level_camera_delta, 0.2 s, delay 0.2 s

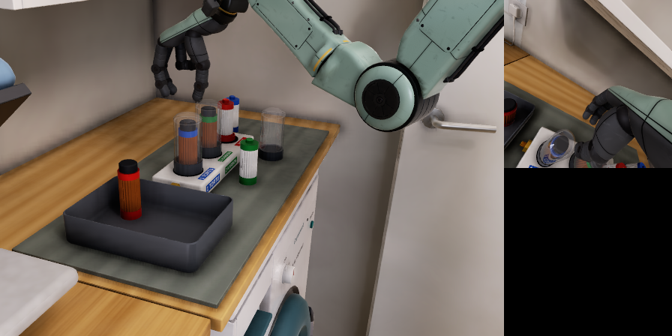R -125 267 970, 0 100 1, -88 0 47, 48, tips 20 22 149, 31 90 150, 8 90 150, -13 49 80. Camera 474, 2 41 91, 100 -4 0

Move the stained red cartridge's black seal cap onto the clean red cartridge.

R457503408499493500499t500500500m500500500r500500499
